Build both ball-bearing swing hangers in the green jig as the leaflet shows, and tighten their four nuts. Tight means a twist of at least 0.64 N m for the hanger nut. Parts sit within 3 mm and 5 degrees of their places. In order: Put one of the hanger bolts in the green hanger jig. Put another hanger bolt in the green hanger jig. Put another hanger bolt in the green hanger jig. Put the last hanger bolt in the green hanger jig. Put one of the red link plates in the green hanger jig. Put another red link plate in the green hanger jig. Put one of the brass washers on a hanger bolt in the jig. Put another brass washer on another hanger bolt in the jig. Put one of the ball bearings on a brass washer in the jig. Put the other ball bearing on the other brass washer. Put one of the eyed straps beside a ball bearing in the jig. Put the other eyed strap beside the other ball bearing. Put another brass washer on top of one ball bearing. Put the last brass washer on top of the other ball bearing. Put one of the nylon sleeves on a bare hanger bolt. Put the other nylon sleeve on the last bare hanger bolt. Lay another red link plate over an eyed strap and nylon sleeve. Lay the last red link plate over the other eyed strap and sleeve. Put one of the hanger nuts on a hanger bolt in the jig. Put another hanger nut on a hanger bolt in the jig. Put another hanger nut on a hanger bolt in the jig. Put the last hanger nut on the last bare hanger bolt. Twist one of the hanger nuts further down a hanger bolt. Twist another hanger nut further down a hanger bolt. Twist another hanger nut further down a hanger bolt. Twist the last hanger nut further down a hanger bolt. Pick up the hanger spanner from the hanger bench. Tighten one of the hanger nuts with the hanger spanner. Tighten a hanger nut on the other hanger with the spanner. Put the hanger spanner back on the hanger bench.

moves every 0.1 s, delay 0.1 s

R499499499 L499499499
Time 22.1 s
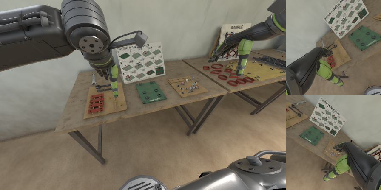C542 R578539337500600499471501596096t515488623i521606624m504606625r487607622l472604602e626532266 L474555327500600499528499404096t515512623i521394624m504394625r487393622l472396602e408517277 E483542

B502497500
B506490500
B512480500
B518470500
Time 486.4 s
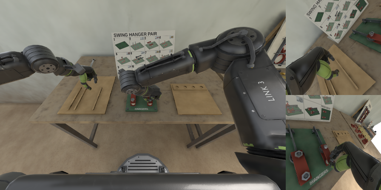C550 R510603328503600500580497560017t514532624i524562625m506564626r490541561l479539555e560529312 L435587343499600499474499404021t515479624i515428625m507456574r490460566l479461559e374533265 E500550

Rm500503500
Rt500498500r500500502l500500502
R501499498500498500500i500501501
R501499498500482500500t501498501r500499503l500500503
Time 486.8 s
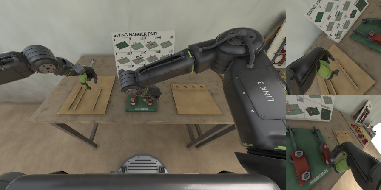C550 R510603328503600500577497564021t514529624i524565625m506566626r490541563l478539557e560529312 L435587343499600499474499404021t515479624i515428625m507456574r490460566l479461559e375533264 E500550

R502499498500463500500i500501501r500500502
R502498498500454500500i500501500r500500502e533488492
R502498498500453501500r500500502l501500501
R502499498500453501500
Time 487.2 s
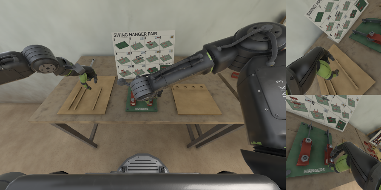C550 R510602328502600501528498596023t515528625i524566626m506566626r490541565l478539559e573525309 L435587343499600499474499404021t515479624i515428625m507456574r490460566l479461559e374533264 E500550

R502499498500453501500e547498484
R502499498500453500500
R502499498501453501500
R502499499500455501500e538503480
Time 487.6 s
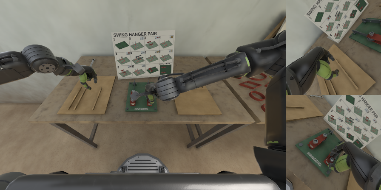C550 R510602327500600503458498591023t515528625i524566626m506566626r490540566l479539559e593526301 L435587343500600499474499404021t515479624i515428625m507456574r490460566l479461559e374533264 E500550

R503499500499458500500
R502499500500464501500e511486487
R501499500500472502500
R501498501500477501500
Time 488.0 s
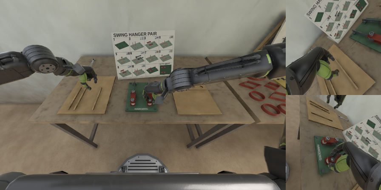C550 R511603327498600502417497556023t515528625i524566626m506566626r490540566l479539559e599522296 L435587343499600499474499404021t515479624i515428625m507456574r490460566l479461559e374533264 E500550

R501499501500478500500e502501499
R501499501500477500500e511525503
R502500500500475500500e516546506
R502500499500472501500e514551506
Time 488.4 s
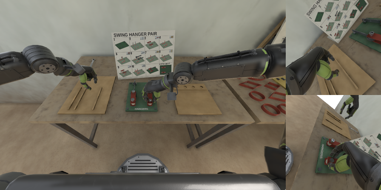C550 R511603328497600501402497519023t515528625i524566626m506566626r490540566l479539559e603531297 L435587343499600499474499404021t515479624i515428625m507456574r490460566l479461559e374533264 E500550

R502499499500469501500e504549508
R502499500501463500500
R502499501501456500500
R500499501500452500500
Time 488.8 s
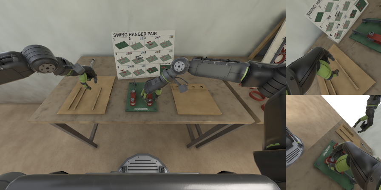C550 R511602328496600500405496470023t515528625i524566626m506566626r490540566l479539559e600547302 L435587343499600499474499404021t515479624i515428625m507456574r490460566l479461559e374533264 E500550

R500500500500452500500
R500500500501452500500
R500499501501452499500e454500520
R500499501501452499500e451491517
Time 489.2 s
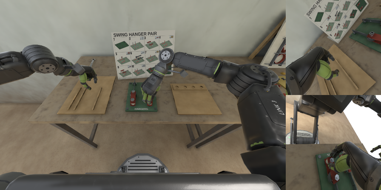C550 R511602328496600497448495415023t515528625i524566626m506566626r490540566l479539559e583552310 L435587342499600499474499404021t515479624i515428625m507456574r490460566l479461559e374533264 E500550

R500499501501452499500
R500500500501453499500e455495510
R500500500501456499500e460486506
R501499501501472498500
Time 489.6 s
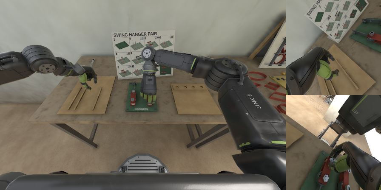C550 R511603328497600494515495401023t515528625i524566626m506566626r490540566l479539559e565548314 L435587342499600499474499404021t515479624i515428625m507456574r490460566l479461559e374533264 E500550

R501499500501490498500
hold
R502499499501500500500
hold
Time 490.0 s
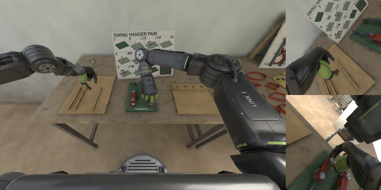C550 R511602329499600495524495403023t515528625i524566626m506566626r490540566l479539559e563546315 L435587342499600499474499404021t515479624i515428625m507456574r490460566l479461559e374533264 E500550

hold
hold
Rt500505500i500494500m500495500
R501500500
Rm500495500
